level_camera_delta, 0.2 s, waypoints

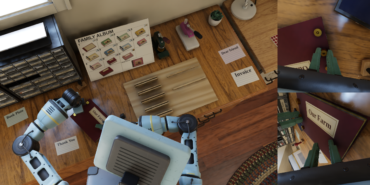R -223 1385 269, -76 61 22, 59 79 -16, 24. L -340 1393 381, 1 100 0, -31 0 95, 16. Base. Camera 1435, 0 95 32, 100 0 0

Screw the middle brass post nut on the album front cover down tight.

R500506500500500499501 L500501500500553500495 B500500500
